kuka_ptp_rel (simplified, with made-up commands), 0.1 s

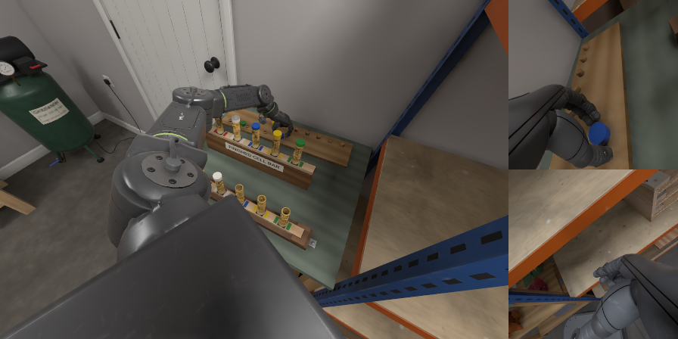R joints 111 126 -132 125 -76 56 -141, 263 -329 105, -14 87 -48, 76 -21 -62, 81, tips 13 -10 103, 18 89 104, 3 90 105, -11 90 102, -24 88 86. L joints 57 62 -74 53 120 -47 -62, 554 486 31, 0 0 -100, -84 54 0, 36, tips 12 -15 105, 20 -64 106, 5 -64 106, -9 -34 55, -18 -33 50. Torso joints 792. Base. Head 53 53. Camera 96 60 594, 36 49 -80, 80 -60 0

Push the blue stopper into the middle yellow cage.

L: GRIP(26.3)
L: SET_thumb({thumb_x 0.0, thumb_y -2.0, thumb_z 0.0})
L: SET_index({index_x 0.0, index_y 2.0, index_z 0.0})
L: SET_middle({middle_x 0.0, middle_y 2.0, middle_z 0.0})
